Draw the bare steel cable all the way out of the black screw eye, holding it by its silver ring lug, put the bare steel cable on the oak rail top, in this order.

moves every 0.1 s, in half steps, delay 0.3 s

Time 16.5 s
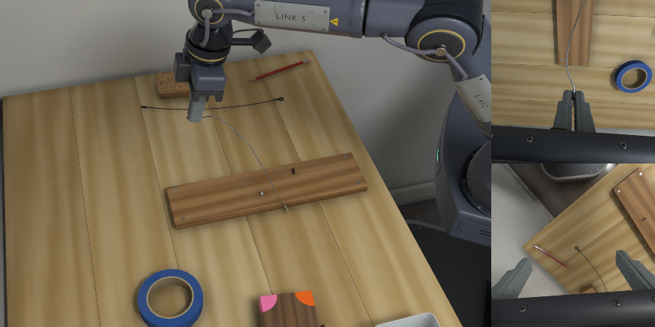C549 R554670508500600500468500405110e627604535 L487675435481598496521500402003e574614418

L591444520498498512500
L595456522498498512500
L601474524498498508500
L605488524498500504500
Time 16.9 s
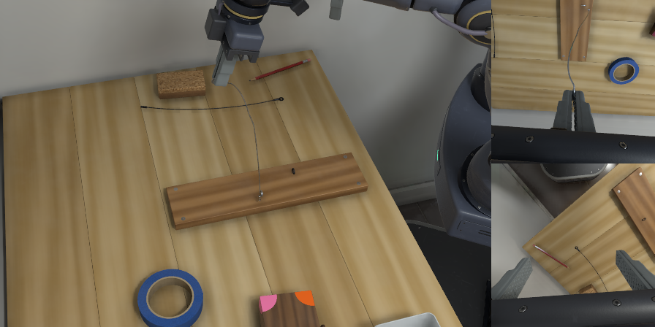C549 R554670508500600500468500405110e627604535 L501660439472596494523500403003e590604413

L601498522498500502500
L589500520
L567500517500500500500
L546498512500500500500
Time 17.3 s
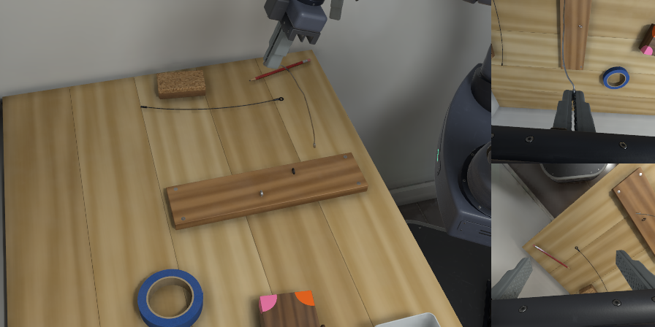C549 R554670508500600500468500405110e627604535 L521657443467594492523500403003e606600404

L524498505
L510498502
L504500500500500500500
hold
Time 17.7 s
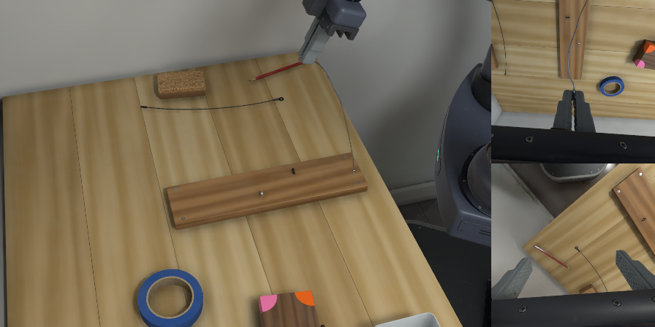C549 R554670508500600500468500405110e627604535 L532657446467594492524500403003e611600400

L502498500
hold
hold
hold
